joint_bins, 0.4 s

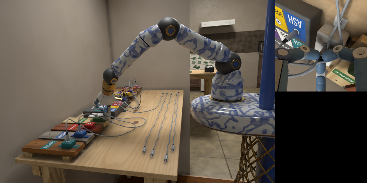R joints -28 54 -16 80 -31 35 -32, 687 69 63, 41 -39 -82, 31 91 -28, 5, tips 0 -11 132, 10 5 128, -9 4 129. Torso joints 579. Base. Camera 248 988 395, 25 -94 -23, -97 -24 -6

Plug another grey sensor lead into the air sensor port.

128 123 129 129 128 131 126 0 128 130 126 126 127 126 130 127 126 128 128 128 128
